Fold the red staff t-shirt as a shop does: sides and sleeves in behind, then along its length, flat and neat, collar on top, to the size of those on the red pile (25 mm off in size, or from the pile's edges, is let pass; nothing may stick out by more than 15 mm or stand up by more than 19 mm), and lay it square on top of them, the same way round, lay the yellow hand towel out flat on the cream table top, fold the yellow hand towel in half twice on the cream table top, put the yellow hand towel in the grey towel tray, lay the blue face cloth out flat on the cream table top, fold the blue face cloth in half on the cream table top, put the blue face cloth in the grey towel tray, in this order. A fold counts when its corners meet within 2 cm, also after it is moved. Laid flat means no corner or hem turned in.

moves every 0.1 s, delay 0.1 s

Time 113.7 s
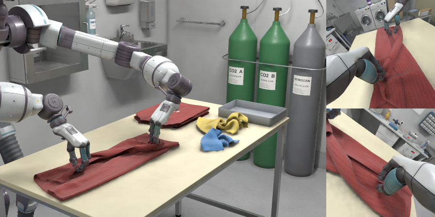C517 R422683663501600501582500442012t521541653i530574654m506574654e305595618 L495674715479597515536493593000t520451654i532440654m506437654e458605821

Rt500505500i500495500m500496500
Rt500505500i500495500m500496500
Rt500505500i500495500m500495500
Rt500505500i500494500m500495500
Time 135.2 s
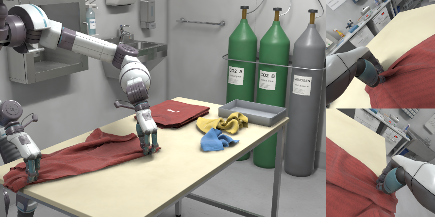C517 R383685641500600500563500422000t520545653i527562654m506562653e267590616 L486685706500600500447500585003t520459653i528436655m506436655e454612841

R500504499
Rm500493497 Li504519492
Lm500510495
hold
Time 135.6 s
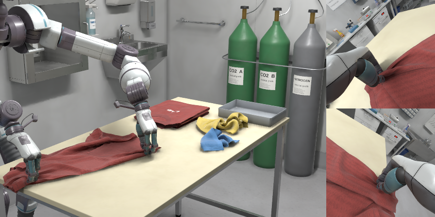C517 R383685641500600500563500422000t520546654i529561654m507562653e267590616 L486685706500600500447500585002t520459653i528436655m506436655e454612841

Rt504529488 Li493517493
hold
Lt503469489
R501503499 L501504501i495518492m501511495
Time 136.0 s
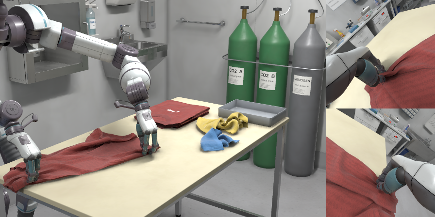C517 R383685641500600500563500422000t520546653i529561654m506562654e267590616 L486685706500600500447500585002t521459654i534438655m505436655e454612841

R504502498 L504503501501499500500t504469489
R508502497500499500500 L506502502m502511495
R511501496 L507501503500498500500t505468489i503519492
R513499495500499500500 L509500504499497500500
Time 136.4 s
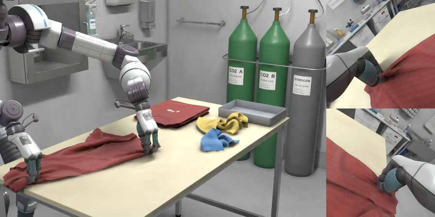C517 R384685640500600500564500423000t520546653i529561654m506562653e268590616 L487685707500600501446499584001t519459654i525437654m505437655e454612840

R514498495500498500500 L510499504500497500500
R515497495500498500500 L510498505500497499500m500511495
R516497494500498500500 L510497504500497499500
R516497494500498500500 L510497505500497500500
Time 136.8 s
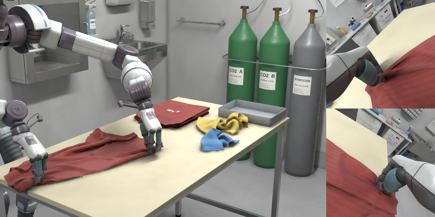C517 R391684638500600500566500425000t520546653i529561654m506561653e273590615 L492684709500600500442500581001t519459654i525437655m505437655e454611842

R516496494500498500500e512497499 L511496505500497500500i503520491m502511494
R517496494500498500500e514497499 L511497505500496500500
R517496494e513498499 L510496504500496500500
R516497495500498499500e511498499 L510497504500497500500
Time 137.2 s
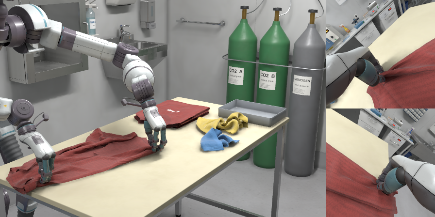C517 R398682635500600500568501426000t520547653i529561654m506561653e277590615 L496682710500600500438500579001t521459654i531438655m506437656e454611842

R515496494500498499500 L510496504500497500500i497519492m500512494
R513497494500498500500 L509497504500497500500
R513497495 L508496503500498500500i498520491
R512498496499499500500 L507498503500498500500t505466488
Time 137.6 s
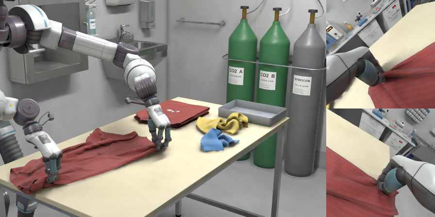C517 R404681633500600501570500428000t520547653i529561654m506561653e282589615 L500680712500600500435500576001t519460654i528438654m506437655e454610843

R509498497 L506499503500498500500
R506499497500499500500 L504499502
R503499499
L500500500
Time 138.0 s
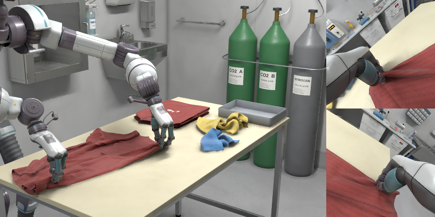C517 R408680631500600500571500429000t520547653i529561654m506561653e285589615 L503680713500600500433500574001t520459654i529438655m505437656e455610843

hold
hold
hold
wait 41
R502500500 L501500501500499500500
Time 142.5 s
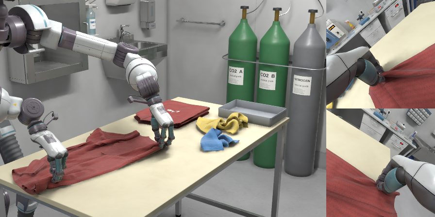C517 R408680631500600500571500430000t520547653i529561654m506561653e285589615 L503680713500600500433500574001t520459654i529438655m505437656e455610843

R504500499500499500500 L502500502
R508500498 L504500503500498500500
R511499497500498500500 L505499504500497500500
R515499496500498500500 L507499506500497500500e500496502
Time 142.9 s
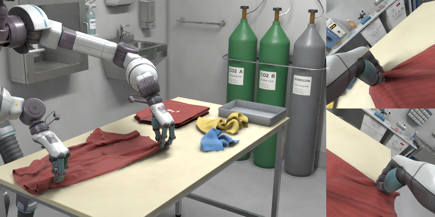C517 R412680631500600500572500431000t520547653i529561654m506561653e287589615 L504679715500600500431500572001t520459654i529438655m505437656e454610844

R517499495500498500500 L508499507500497499500e500495503
R519499495500497499500 L510499508500496499500
R520500495500496499500 L510500509501495500500
R523498494500497500500e518498501 L510498509500495500500
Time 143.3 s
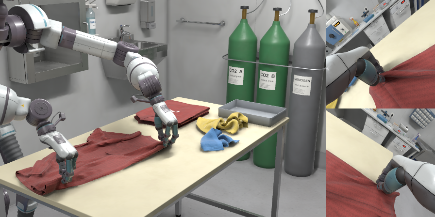C517 R418680629500600500575500434000t520547653i529561654m506561653e292589615 L507679718500600500427500569001t520459654i529438655m505437656e454609845

R524498494500497500500e520497502 L510498508500496500500
R524498494499497499500e518498502 L511500509500496500500
R523498495499497499500 L512498508500495500500
R522500495500497500500 L510500508500495500500
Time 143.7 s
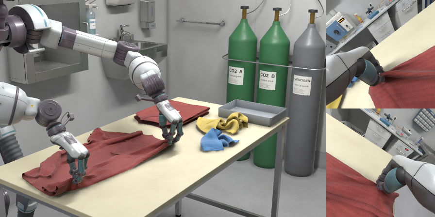C517 R429679626500600500578500437000t520547653i529561654m506561653e300588616 L512679721500600500423500564001t520459654i529438655m505437656e454608846

R522498494500497500500 L510498507500496499500
R520499495500497500500 L510499508500497500500
R519499496500498499500 L509499507500498500500
R516499496 L508499505500498500500
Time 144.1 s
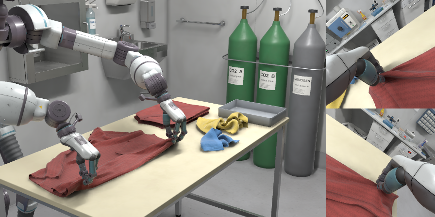C517 R438679624500600500581500441000t520547653i529561654m506561653e307588618 L516678725500600500419500559001t520459654i529438655m505437656e454608847

R513500497e512498503 L507500504
R511502498500499500500 L506502503
R511504499 L506504502
R509508499 L505508502
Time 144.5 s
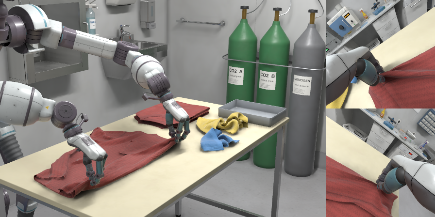C517 R444679623500600500581500442000t520547653i529561654m506561653e313588619 L519678726500600500419500558001t519459654i529438655m505437656e454608847

R508509498 L505509501
R506508499 L504508500
R504506499 L503505500
L501503501
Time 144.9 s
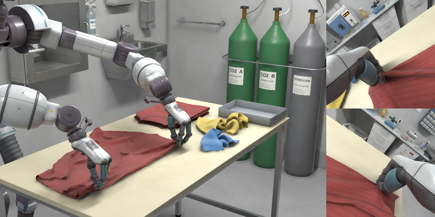C517 R447683623500600500581500442000t520547653i529561654m506561653e317591621 L521682727500600500419500558001t519459654i529438655m505437656e454610846

hold
hold
hold
hold
R502501499 L502501498
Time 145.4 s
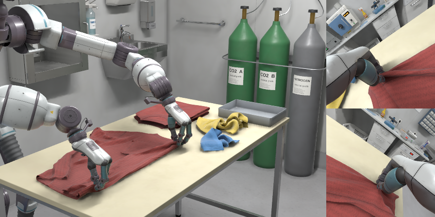C517 R447683623500600500581500442000t520547653i529561654m506561653e317591621 L521682727500600500419500558001t519459654i529438655m505437656e454610847

R504502497 L504501497
R505503496 L505502496
R505502495499501500500 L506502496e503496493
R504501497 Le502497495
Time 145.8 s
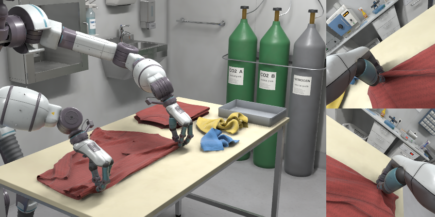C517 R449684621500600500581500442000t520547653i529561654m506561653e318591621 L523683726500600500419500558001t519459654i529438655m505437656e454610845

L502499499
hold
hold
hold
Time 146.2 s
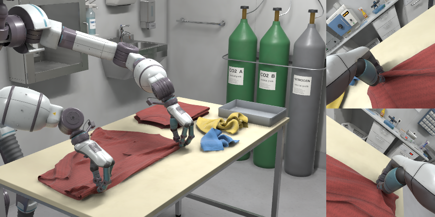C517 R449684621500600499581500441000t520547653i529561654m506561653e319592622 L524683725500600500419500558001t519459654i529438655m505437656e454609844

R501500498t504525490i500485493m500496497 L502500499t505470489i499516493m501509494
R502500497501499500500t503509496i500501499m500507500 L503500498t503486495i500497500m501496498
R503500497t501490500i499518501m500516501 L504500497t502504499i501485501m500483499
R504499497t501483500i498521501m500521501 L504500497t502512500i502480501m501486500
R504499498t501480502i498521500m500515501 L503499497t501515500i501481500m500484499
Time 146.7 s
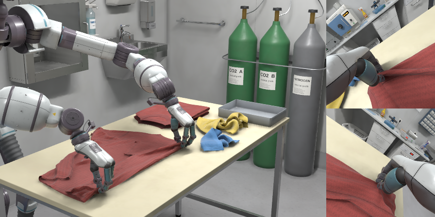C517 R450684620500600500581500442000t520548652i531566655m506569653e320592622 L525683724500600500419500558005t521456653i529431655m506429655e455609843

R503499498t500490500i499511499m500509500 L503499498t500509500i500490499m500491500
Rt500497500i499504499m500503500 Lt500502500m500495500
R501498499 L501498500i500500499
R500492500 L499492500
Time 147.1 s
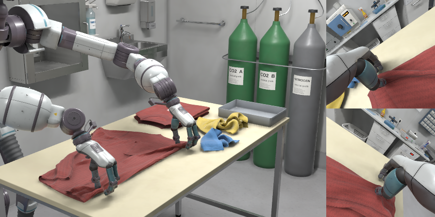C517 R451684619500600500581500442034t521530653i530586654m506585654e321592622 L526683723500600500419500558035t521470653i530414655m506415654e455610841

R498483502e496489497 L498484501
R494473503e493483495 L495474502
R492467504e490482494 L492467502
R491466505e489484494 L491467503
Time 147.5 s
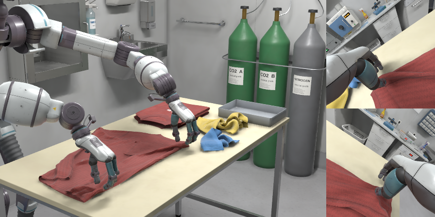C517 R450675620500600500581500442035t521530653i529585654m506585654e317585620 L525675724500600500419500558034t521469653i530415654m506415655e455606844

R490470506e488486495 L490471504501500500500
R488476507e486488495 L487475506
R484481509e484489495 L483479509500502500500
R477485513e479491494 L476484514500503501500
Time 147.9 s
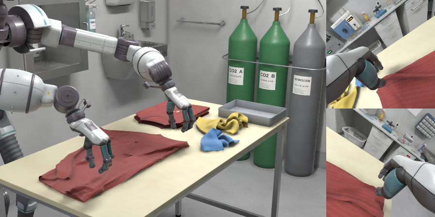C517 R446663622501600500581499442035t521530653i529585654m506585654e313581619 L520663725501600500419501558034t521469653i530415654m506415655e456602848

R472482516e476491494 L471481517500504500500
R466484518e472492494 L465481521500504500500
R463484519e468492494 L461482523500505501500
R460486521e467493495 L458483525501506501500
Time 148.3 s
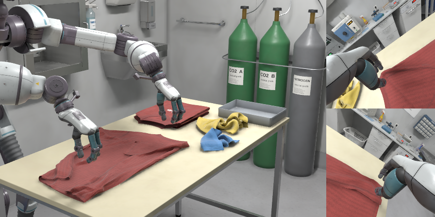C517 R432655629501600500581499442035t521530653i529585654m506585654e298577615 L506654734502600500422501563034t521469653i530415654m506415655e452597864

R459487522e466494496 L457485526501507501500
R460487522e466494497 L457486526500507501500
R460488521e469496499 L458487526500506502500
R462490520e471495500 L460488525500506502500
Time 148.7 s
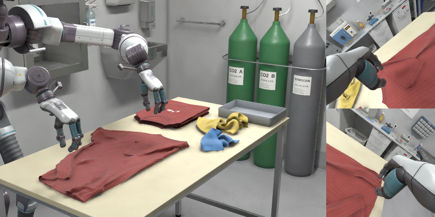C517 R417650638501600500581499442035t521530653i529585654m506585654e287575614 L490649744502600500428501569034t521469653i530415654m506415655e447592875

R465492519e473496500 L463490523501506501500
R470493516e477497501 L468492520501505501500
R476495513 L474494516500504501500
R484496509 L482495511500503501500
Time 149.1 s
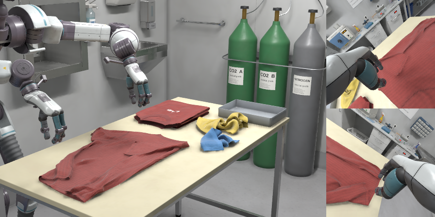C517 R401646646501600500581499442035t521530653i529585654m506585654e275573614 L473644754502600500434501575034t521469653i530415654m506415655e440587888

R489499506 L489498507
R496499502 L496499503501501501500
R499500500
hold
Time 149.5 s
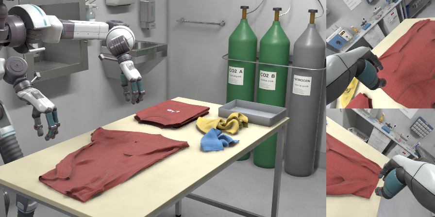C517 R396645649500600500582500442035t521530653i529585654m506585654e270573614 L468642757501600500436500577034t521469653i530415654m506415655e438585892

hold
R501502500t500502500m500499500 L499500496500501500500
R502504500t500504500i500497500m500496500 L498500490499503500500
R502505500t500504500 L498501480500505500500
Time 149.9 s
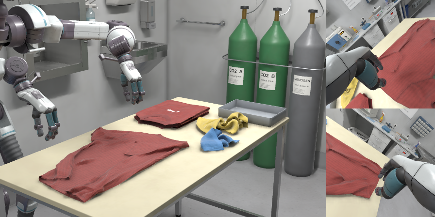C517 R396645649500600500582500442034t521531653i529585654m506585654e270573614 L468642757501600501437500577034t521469653i530415654m506415655e438585891

R503506501i500497500 L498502472500507500500
R503507501500499500500t500502500i501500500m499500500 L497503464500509500500
R503508501t500508498i500496499m500498499 L495503458500510500500e520510464
R502507500t499500500i500499500m500500501 L494503453500511500500e521510459
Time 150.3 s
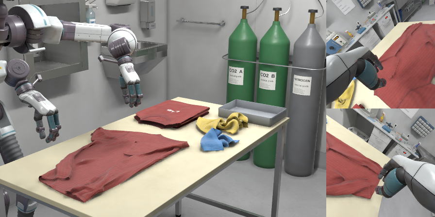C517 R397648649500600500582500443027t522535653i530582654m506581654e272574614 L466643745501600500445500584034t521469653i530415654m506415655e444590882

R502507500t500502500i500499500m500499500 L493503450499512500500e520512456
R503508500500499500500t500496501i500502501m500501500 L493505450499512501500e518513455
R503508500i500500501e504500500 L493505450500512500500e516511454
R503507500 L493503450499513500500
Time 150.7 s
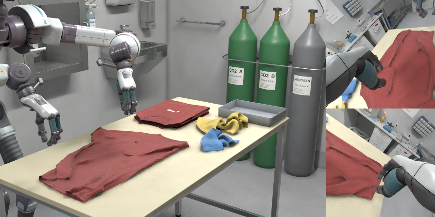C517 R398651649500600500582500443023t521537653i530581654m506580654e273576614 L464645724500600500461500592034t521469653i530415654m506415655e453595863

R503507501 L492504450499513500500
R503509502500499500500 L492506450499512500500
R503508501 L492505449499512500500e508506451
R503509501 L491506450500512500500
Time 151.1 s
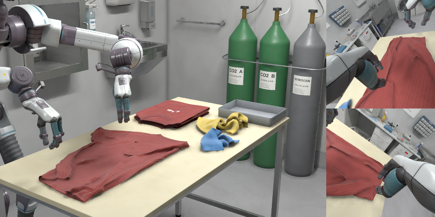C517 R400654650500600500583500444026t521535653i530581655m506581654e275577614 L461647702500600500479500598034t521469653i530415654m506415655e458599842

R503509501 L491505450500512500500
R503509501500499500500 L490506451499511500500
R504509500 L490507452499511500500
R504510500 L489508454499511499500e496504453
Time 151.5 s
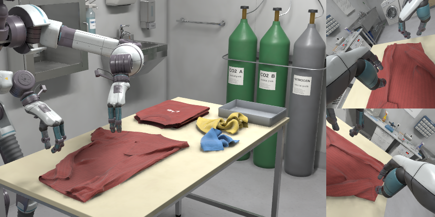C517 R401658650500600500583500445026t521535653i530581655m506581654e277579614 L457649680499600501497499600034t521469653i530415654m506415655e459601819

R504511501500499499500 L488508455499510499500e494502454
R504511502 L487509456499509500500e492505456
R504511502500499500500 L486511458499509500500e490507456
R504510501 L485514458499509500500e487508456
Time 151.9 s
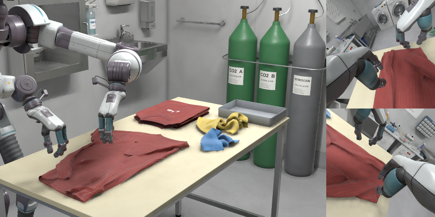C517 R403663650500600500584500446026t521535653i530581655m506581654e279581614 L452653660499600500513500599034t521469653i530415654m506415655e457603798

R504509500500499500500 L485516457499509499500e485508455
R504511501 L484520458500508499500e482509455
R504511501 L484521460500508500500e480509457
R504508501500499499500 L486520465499507500500
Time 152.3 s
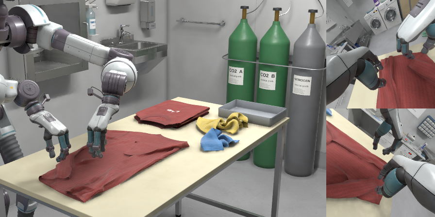C517 R405667651499600500585500447026t521535653i530581655m506581654e282583614 L445660642499600501526500597034t521469653i530415654m506415655e450607778

R503509501 L488521471499505499500
R503509501 L492520479499504499500
R504508501500499500500 L495518487
R503507501 L497520495500501500500
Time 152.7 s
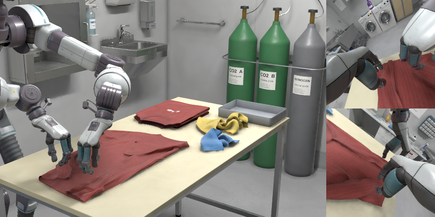C517 R406671651500600500585500447026t521535653i530581655m506581654e284585614 L440669628499600500535500594034t521469653i530415654m506415655e442611764

R503506501 L499520499
R503506501e505500500 L500519500
R503506501 L500518500
R502505500 L500515500
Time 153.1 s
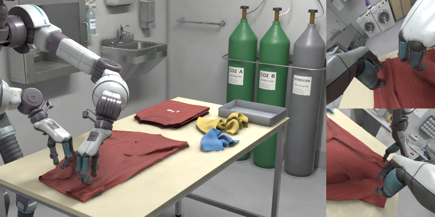C517 R408674652500600500586500448026t521535653i530581655m506581654e286586615 L439678627499600500536500593034t521469653i530415654m506415655e439615761

R501505500500499500500 L500510500e499502500
L500504500
hold
hold
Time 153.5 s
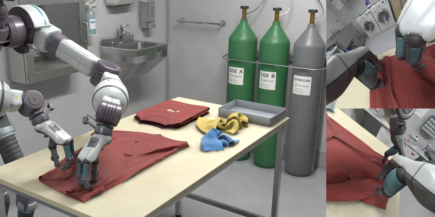C517 R408676651500600500586500449026t521535653i530581655m506581654e287586615 L439682627499600500535500594034t521469653i530415654m506415655e438617761

hold
hold
L500502500
L500503500
L500503500
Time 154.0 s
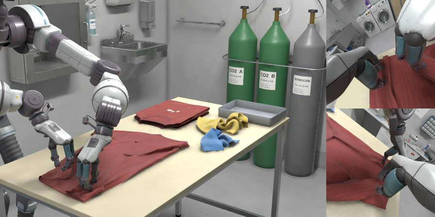C517 R408676652500600500586500449026t521535653i530581655m506581654e286586615 L439683627499600500535500594034t521469653i530415654m506415655e438617761

L500503500
L500504500
L500504500
L500503500
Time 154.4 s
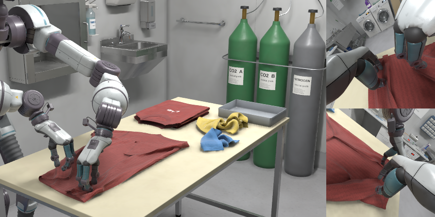C517 R408676652500600500586500449026t521535653i530581655m506581654e286586615 L439684627500600500535500594034t521469653i530415654m506415655e437618761

L500504500
L500504500
L500504500
Li500500501
hold
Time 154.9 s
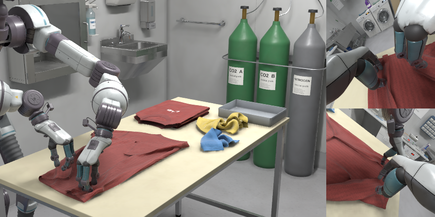C517 R408676652500600500586500449026t521535653i530581655m506581654e286586615 L439685627500600500535500594034t521469653i530415655m506415655e437618761

hold
Li500499500
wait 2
R501503500
R501506500
R501509500500500501500 Lt500500499i500498500
R501511500
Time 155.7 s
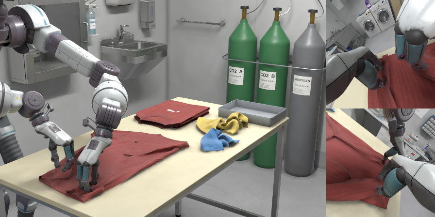C517 R408678652500600500586500449026t521535653i530581655m506581654e287587615 L439685627500600500535500594034t521469653i530415655m506415655e437618761

R501512500
R501511500 L500504500
R502509500 Lt500499500i500501500m500501500
R501507500501500501500 Lt501495500i500503500m500502500
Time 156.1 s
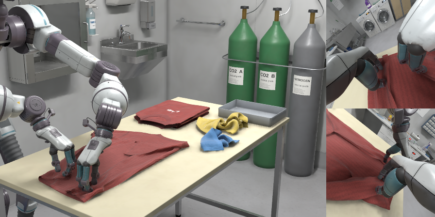C517 R409682652499600500586501449026t521535653i530581655m506581654e288590615 L439685627500600500535500594034t521470652i530415654m506415654e437618761

R501504500 L500504500500500500500t501491499i500505499m500503499
Lt501491499i500505499m500503499
R500501500 Lt500495499
Lt500499500i500501500m500501500
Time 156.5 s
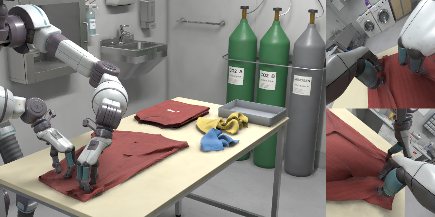C517 R409684652498600501586502449026t521535653i530581655m506581654e289590615 L439685627499600500535500594023t522463652i530419653m506418654e437618761

L500504500t500502501
Lt500503501i500499501
R500502499 Lm500500501
hold
R501502500
R501502500 Lm500501500
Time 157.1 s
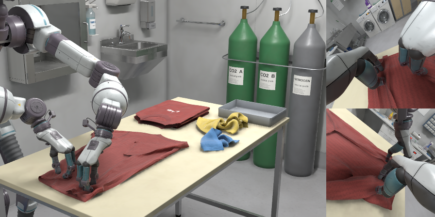C517 R409684652498600501586502449026t521535653i530581655m506581654e289591615 L439685627499600500535501594024t522464653i530420654m506419654e437618761

hold
R500502499
hold
hold
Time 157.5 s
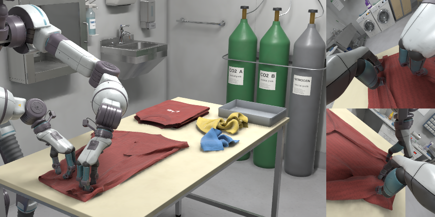C517 R409685652499600501586502449026t521535653i530581655m506581654e289591615 L439685627499600500535501594024t522464653i530420654m506419654e437618761

hold
R501502500
Ri500501499
hold
R500501499m500500501 Lt500502500
